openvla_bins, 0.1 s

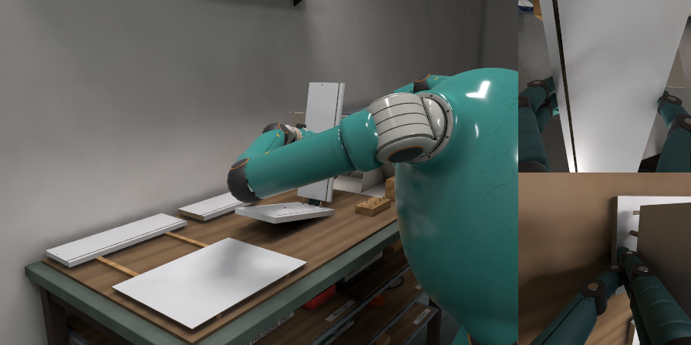R 191 89 1500, -33 92 -20, -54 -36 -76, 0, tips 0 25 141, 12 24 158, -12 24 158. L 191 -97 1444, 63 0 78, -77 -14 62, 111, tips 0 69 145, 12 -59 147, -12 -59 146. Base. Camera 480, -3 -97 -24

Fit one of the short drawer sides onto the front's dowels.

128 128 128 128 128 128 0 128 128 128 128 126 128 128 128 128 128 128 128 128 129 128 194 128 128 128 128 128 128 128 128 128 128 128 128
